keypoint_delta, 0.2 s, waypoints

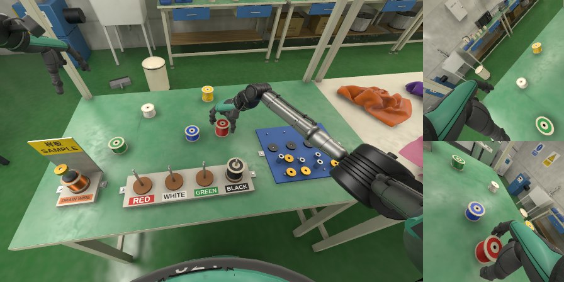R 47 527 508, 0 100 0, -81 0 59, 74, tips 15 2 125, 24 92 126, 6 91 125, -10 41 66, -22 39 59. L -400 302 479, 1 100 1, -16 1 -99, 96, tips 15 12 123, 24 -105 124, 6 -106 125, -10 -40 66, -21 -39 60. Base. Head -8 49. Camera 569, 0 78 63, 100 -1 0

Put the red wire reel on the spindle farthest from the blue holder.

R500502500496500503503500498t500500500i500499500m500500500r500500500l500500500 L500500500t500500500i499500500r500500500l500500500 B500500500 E499500
